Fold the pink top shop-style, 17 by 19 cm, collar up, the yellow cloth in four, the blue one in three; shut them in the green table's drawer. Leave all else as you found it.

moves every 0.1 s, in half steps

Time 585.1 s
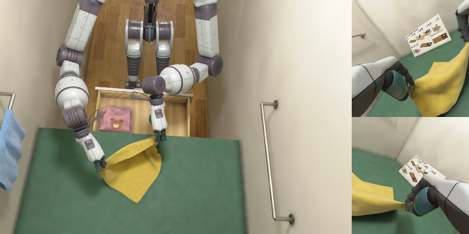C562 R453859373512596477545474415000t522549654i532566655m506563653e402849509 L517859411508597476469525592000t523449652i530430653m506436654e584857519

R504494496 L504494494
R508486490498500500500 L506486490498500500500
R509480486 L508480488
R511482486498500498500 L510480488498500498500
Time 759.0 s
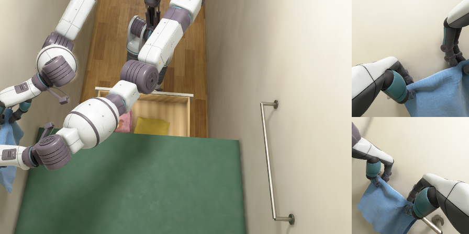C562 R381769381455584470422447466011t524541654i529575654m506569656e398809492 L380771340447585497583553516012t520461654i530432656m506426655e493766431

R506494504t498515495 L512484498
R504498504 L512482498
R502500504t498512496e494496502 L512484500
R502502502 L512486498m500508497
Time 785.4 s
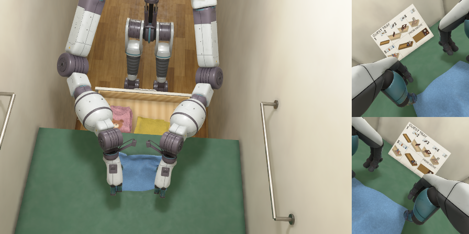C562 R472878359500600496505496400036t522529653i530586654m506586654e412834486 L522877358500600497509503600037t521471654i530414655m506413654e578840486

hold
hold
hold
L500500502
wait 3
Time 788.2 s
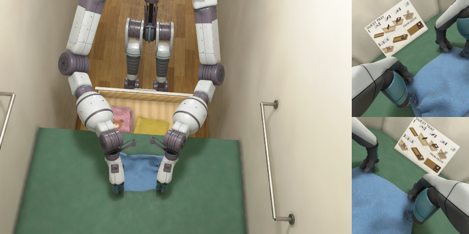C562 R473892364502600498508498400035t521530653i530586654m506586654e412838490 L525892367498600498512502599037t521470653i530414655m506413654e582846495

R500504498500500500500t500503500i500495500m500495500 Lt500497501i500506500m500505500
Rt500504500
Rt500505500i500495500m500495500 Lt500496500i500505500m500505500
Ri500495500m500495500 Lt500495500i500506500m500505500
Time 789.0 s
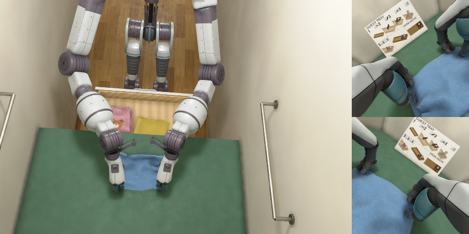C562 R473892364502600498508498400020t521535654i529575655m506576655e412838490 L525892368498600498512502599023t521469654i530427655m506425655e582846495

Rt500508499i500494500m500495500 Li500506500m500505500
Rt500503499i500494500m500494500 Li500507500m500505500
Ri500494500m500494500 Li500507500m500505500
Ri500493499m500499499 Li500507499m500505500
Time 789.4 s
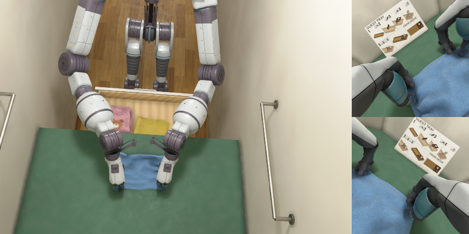C562 R473892364502600498508498400012t521538653i529569655m506572656e412838490 L525892367498600498512502599017t521470654i530434656m506430655e582846495

Ri500493499 Li500506499m500505500
Ri500493499 Lm500506500
Rt500501500i500498500m500499500 Lm500506500
Rt501510498i500494498m500496499 Lt501491499i500502499m500502499
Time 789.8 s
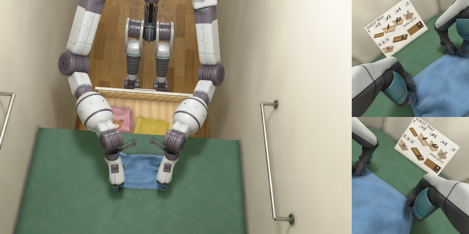C562 R473892364502600498508498400008t521539653i530563655m506572654e412838490 L525892367498600498512502599010t521470654i530441654m506437655e582846495

Rt502520494i500489494m500493497 Lt502480496i499508497m500503497
Rt503526491i499485492m500491496 Lt503471492i499512494m501506496
Ri499488494m500493498 Lt503472492i499511495m501507497
hold
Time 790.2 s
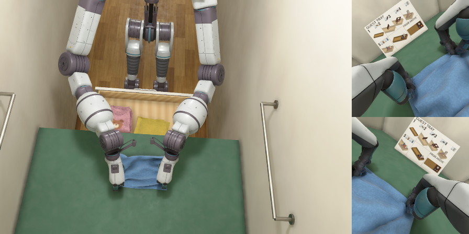C562 R473892364502600498508498400000t520549650i529561653m506564651e412838490 L525892367498600498512502599000t521458652i529445652m506441652e583846495

Ri500486494 L500504500t503479493
Rt504517494i500484494m501498500 Lt503479493m500506498
Rt505518494m501498499
R500504500i502483493m500497499
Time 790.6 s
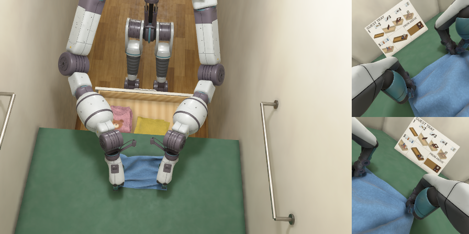C562 R473892364502600498508498400000t519550651i527561654m506562652e412838490 L525892367498600497512503599000t521456652i531445652m507442653e583846495

Rt505519493i501483493m500497499 Lt503478492i497511495
Rt505520492
Rm500497499
Rt506521492 Li496508496
hold
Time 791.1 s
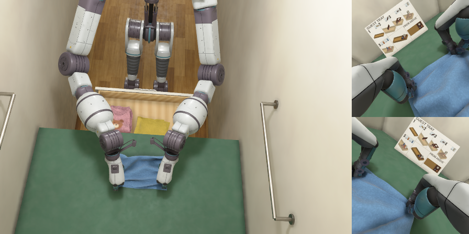C562 R473892364502600498508498400000t518549651i526560654m506560651e412838490 L525892367498600497512503599000t521456652i532446652m506443653e583846495

hold
Li497510495
R500502500
L500504502
hold
hold
R500500500 L500502500
Rt506522492
hold
Rm501497499 Lm500505497
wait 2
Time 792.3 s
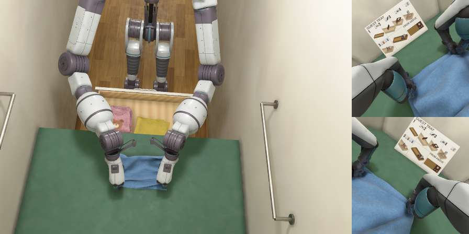C562 R473892364502600498508498400000t518549652i526560654m507560652e412838490 L524892367498600497512503599000t521456652i532447652m506443653e583846495

hold
hold
R500504502
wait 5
R502498502 L502498502
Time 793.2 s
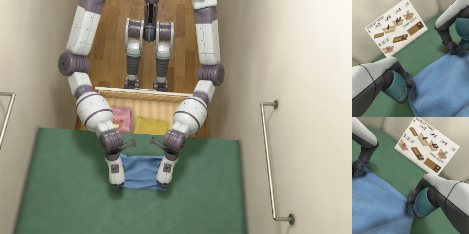C562 R473892364502600498508498400000t518549652i526560654m507560652e412838491 L524892367498600497512503599000t521456652i532447652m506443652e583846495

R502492502 L500492504
R500486504 L500486504
R498480504 L500482504
R498480506m500496498 L500480504
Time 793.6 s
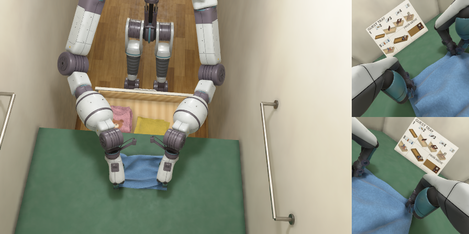C562 R473889365502600498508498400000t518548652i526560654m507561652e411838491 L525889368498600497512503599000t520456652i532447652m506443652e583846496

R500478506 L500478506
R500476506 L500474506
R498476506 L500474506
R500478506 L500478506
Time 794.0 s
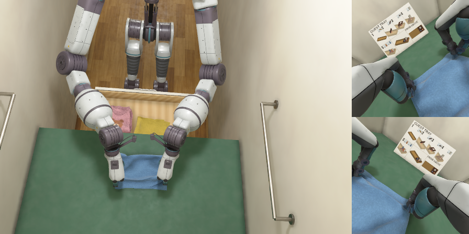C562 R473885366502600498508498400000t518548652i526560654m507560652e409837491 L525885369498600497512503599000t520456652i532447652m506443652e584846496

R500480506i503487493 L500482506
R500486504 L500486504
R500490502 L500490502
Rt504518493i498489494m500497498 L500494500
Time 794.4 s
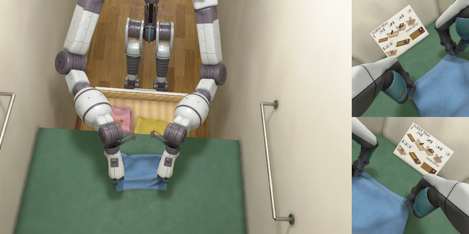C562 R473880367502600498508498400000t520551651i532560653m507561652e408837491 L524880370498600497512503599000t520456652i532447652m506443652e585846496

Rt503510496i498494497m499499499 Le508496498
Rt502502499i499499499m499501501
Rt501496501i501501501m499503502 L500502500
hold
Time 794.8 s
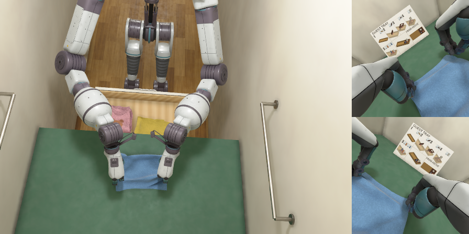C562 R473880367502600498508498400000t520550651i530563654m505563654e408837491 L524880370498600497512503599000t520456652i532447652m506443652e586845495

R502502500t501494501i500505501m500506501 L500502500500502500500
R502506500t501485501i501514501m500514501 L500506500
R504508498500502500500t501478501i500525501m501518500 L500508498
R504510498t500480501i500525500m500521500 L498510498500502502500
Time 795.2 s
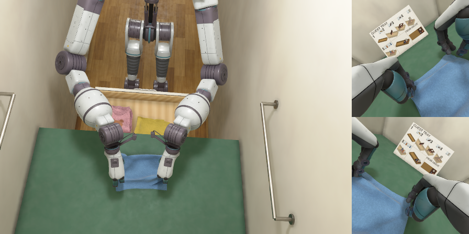C562 R473881367502600498508498400013t520539653i531572655m505573655e409837491 L524881370498600497513503599000t520456652i532447652m506443652e586845495

R504510496500502500500 L498510498
R504510496500502502500t500495500m500510500 L498512498500502502500
R506510496500502502500 L496512498500502502500
R506512498t501500500i499500500 L498512496500502502500
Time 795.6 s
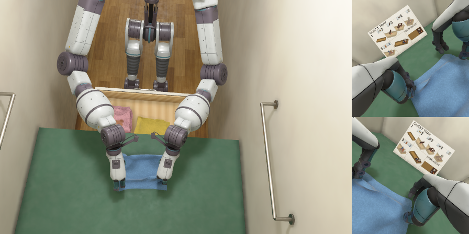C562 R474883366501600498506498400048t521524653i531593655m506592654e411838490 L524883369496600497514503599000t520456652i532447652m506443652e586845495

R506512498500502500500 L498514498500502502500
R506512496500504500500 L498514498500504502500
R506510496 L498510498
R506510498500502502500 L500510496
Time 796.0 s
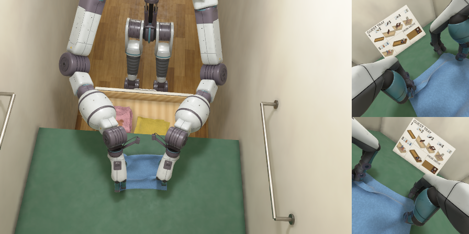C562 R476886365501600498504498400048t521524653i530593655m506593655e413838490 L523886369495600497517503599000t520456652i532447652m506443652e586846495

R504508498 L498510498502502502500
R502508498 L498508498
R500508498500502500500 L498504498
R500512500
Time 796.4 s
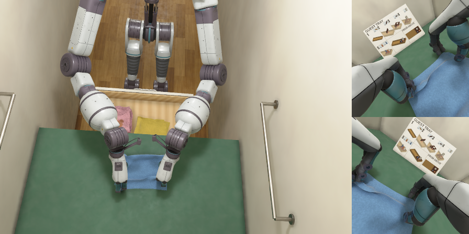C562 R476887365500600498504498400048t521524653i530593655m506593655e414839490 L523888368494600498517503598000t520456652i532447652m506443652e585845495

R502514500
R502512500
R500512500
R500512500
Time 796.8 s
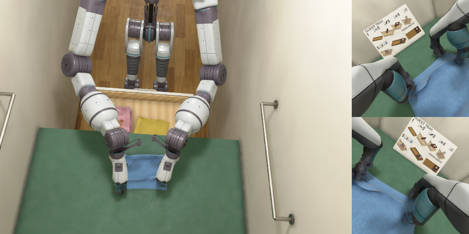C562 R476890365500600498503498400048t521524653i530593655m506593655e415839490 L523888368494600498517503598000t520456652i532447652m506443652e585845495

R500512500
R500512500
R500510500
hold
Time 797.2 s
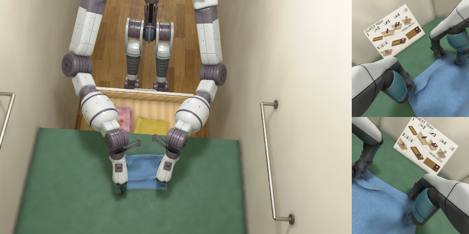C562 R476892365500600498503498400049t521524653i530593655m506593655e415839490 L523887368494600498517503598000t520456652i532447652m506443652e585845495

hold
hold
R500508500
hold
Ri500499499 L500498498
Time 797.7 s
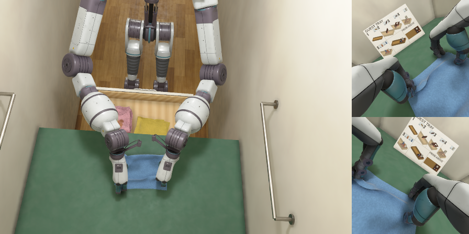C562 R476892365500600499503499400048t521524653i530593655m506593654e416839490 L523888369494600498517503598000t520456652i532447652m506443652e585846495

L500496496
Rt501500500
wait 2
Rt501502500i500499500m500498500
Rt501504500i500496500m500495500
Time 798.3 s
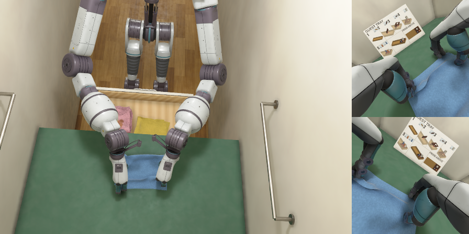C562 R476892365500600499503499400047t521524653i530591654m506592654e416839490 L523887368494600498517503598000t520456652i532447652m506443652e585845495

hold
Ri500497500m500495500
Rt501505500i500496500m500495500
Rm500495500
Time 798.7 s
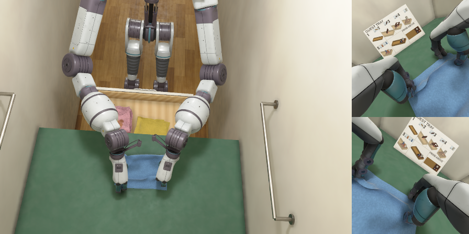C562 R476892365500600499503499400041t521525653i530586654m506586655e416839490 L523887368494600498517503598000t520456652i532447652m506443652e585845495

Rt501500500i500497500m500495500
Ri500497501m500495500
Ri500497501m500495500
Ri500495500m500494500
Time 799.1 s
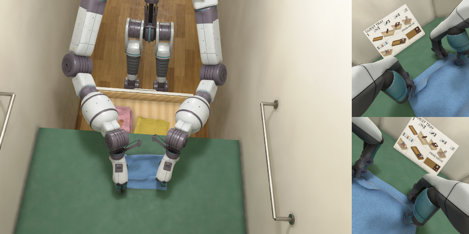C562 R476892365500600499503499400038t521523653i530583655m506580655e416839490 L523887368494600498517503598000t520456652i532447652m506443652e585845495

Ri500493499m500494499
Ri500493499m500494499
Ri500495500m500494500
Ri500496500m500495500
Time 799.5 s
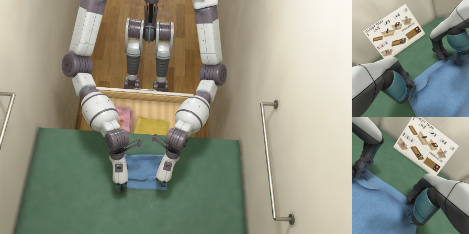C562 R476892365500600499503499400031t521524653i530576655m506575655e416839490 L523887368494600498517503598000t520456652i531447652m506443652e585845495

Ri500496500m500495500
Ri500495500m500497499
Ri500495500m500499499
Ri500495500
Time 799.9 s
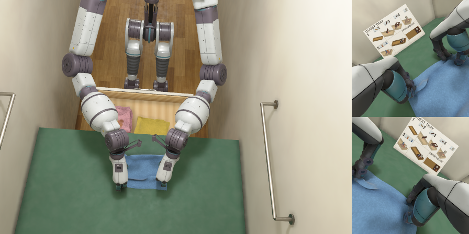C562 R476892365500600498503498400028t521524653i530571655m506572654e416839490 L523887368494600498517503598000t520456652i531447652m506443652e585845495

Ri500494500
Ri500494499
Ri500493499
Ri500493499
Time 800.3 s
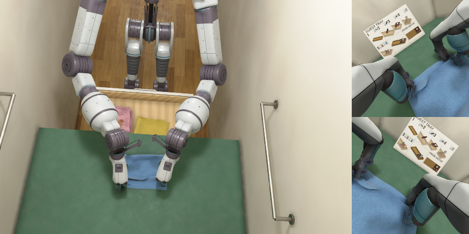C562 R476892365500600499503498400025t521524653i530566655m506572654e416840490 L523887368494600498517503598000t520456652i531447652m506443652e585845495

hold
Rt501511499i500495498m500498500
Rt502522496i499490495m500495498
Rt503531493i499485493m501492497
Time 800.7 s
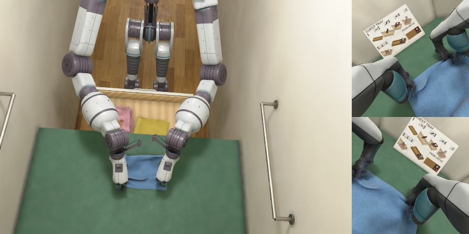C562 R477892365500600498503498400008t522536652i529559653m506569653e416840490 L523887368494600498517503598000t520456652i531447652m506443652e585845495

Rt502525493i499486494m501492497
Rt502519495i499486495
Rt502519495i500486494m500495499
Rt503520494i501485493m500494498
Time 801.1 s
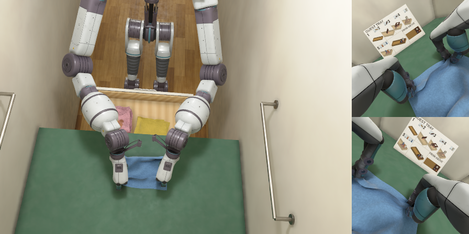C562 R477892365500600498503498400003t520539652i526558653m506565652e416840490 L523887368494600498517503598000t520456652i531447652m506443652e585845495

Rt503522493m500493498 L500502500
hold
Ri496487494
Rt502522493m500494498
hold
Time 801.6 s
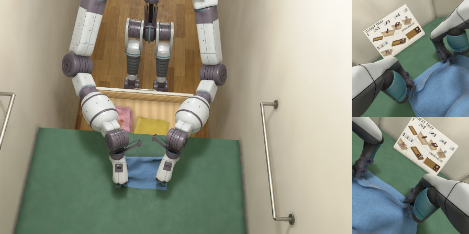C562 R476892365500600498503498400000t521540652i536556653m506563652e416840491 L523887368494600498517503598000t520456652i531447651m506443652e585845495

Ri493489495m501494498
Rt503522493m501493498
Ri495487494
Ri499485493
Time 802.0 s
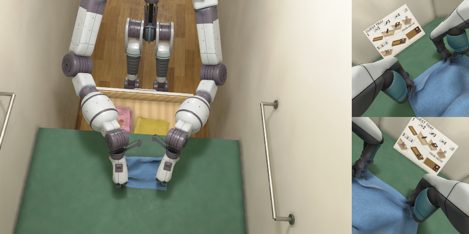C562 R477892365500600498503498400000t518540652i526559653m506562653e416840491 L523887368494600498517503598000t520456652i531447652m506443652e585845495

Rt505523493
hold
hold
Rt506523493
hold
R498506502
Rm501493497
hold
hold
Rm500493497
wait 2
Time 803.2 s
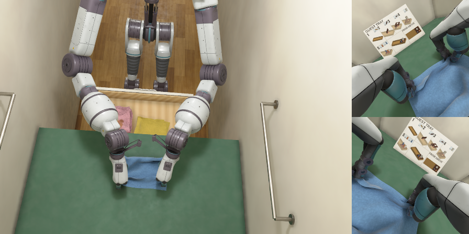C562 R477892365500600498503498400000t518541652i526560654m506561653e415840490 L523887368494600498517503598000t520456652i531447652m506443652e585845495

hold
R498504502
R500500504
R500498504e492496500
R498498504
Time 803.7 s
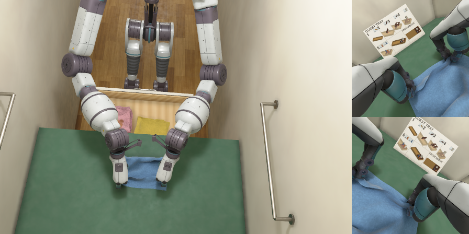C562 R477891365500600498503498400000t518540652i526560654m506562654e415839490 L523887368494600498517503598000t520456652i532447652m506443652e585845495

R498496504
R500494504t506524492
R500488504500496498500 L500496502
R500484506500494498500 L500492504
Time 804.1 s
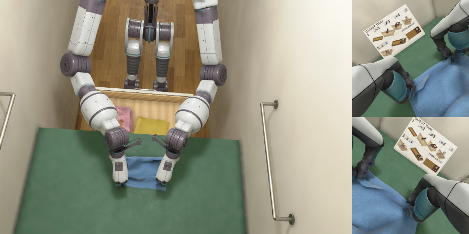C562 R477890366501600498504498400000t518540652i526559654m506562654e413839491 L523887368494600498517503598000t520456652i532447652m506443652e585845495

R500484506500494496500 L500490504
R500486506500492496500 L500492504
R500486506500492496500 L502492504
R500484506500494496500 L502490504
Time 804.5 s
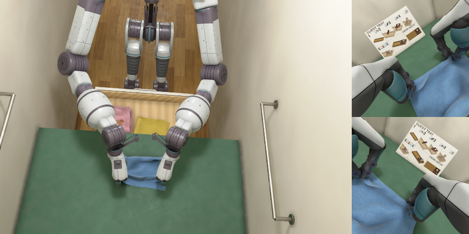C562 R477886367503600498509498400000t518540652i526559654m506562654e410838491 L523884369494600498517503598000t520456652i532447652m506443652e586845495

R500484506502494496500 L500490504
R500486506502494496500 L500490504
R500490502500496498500 L500494502
hold
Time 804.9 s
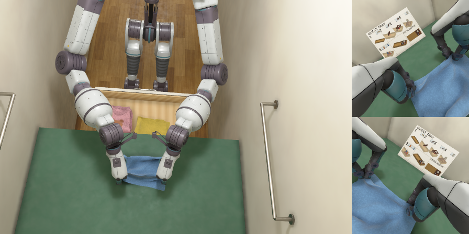C562 R477883368506600499513498401000t518540652i526560654m506562654e408837492 L523882370494600498517503598000t520456652i532447652m506443652e586845495

hold
hold
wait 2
L500502502
hold
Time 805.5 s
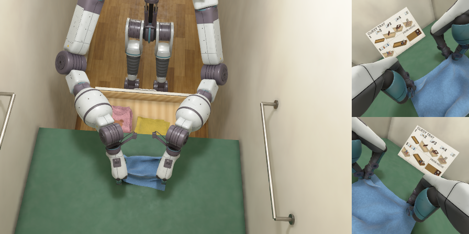C562 R477883368506600499513498401000t518540652i526560654m506562654e408837491 L523882370494600498517503598000t520456652i532447652m506443652e586845495

L502502502
hold
L500502500
hold
Re508506504
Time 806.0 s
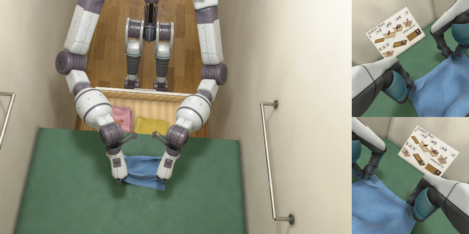C562 R477883368506600499513498401000t518540652i526560654m506562654e408837492 L523883370494600498517503598000t520456652i532447652m506443652e586845495

Re525522513
R500500500e541534520
Re549536522
Re551534520
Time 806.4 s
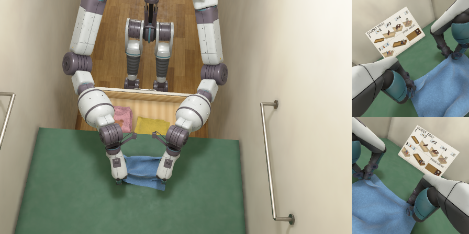C562 R477883368506600499513498401000t518540652i526560654m506562654e416843495 L523883370494600498517502598000t520456652i532447652m506443652e586845495

Re541524516 L500498500
R500504502
R498500500
hold
